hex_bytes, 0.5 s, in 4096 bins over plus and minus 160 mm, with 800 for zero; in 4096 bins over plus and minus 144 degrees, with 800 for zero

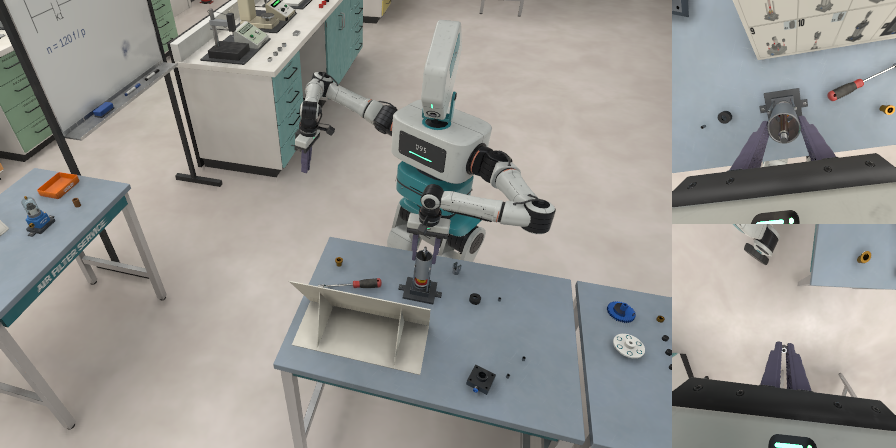R -148 1088 1593, -13 99 5, -38 0 -93, 9. L 265 1176 1177, -1 100 0, -96 -1 28, 55. Base. Camera 1348, -2 65 76, 100 3 0

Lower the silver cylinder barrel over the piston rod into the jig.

800800800800800800FF38027FF85C800800800A5A800800800
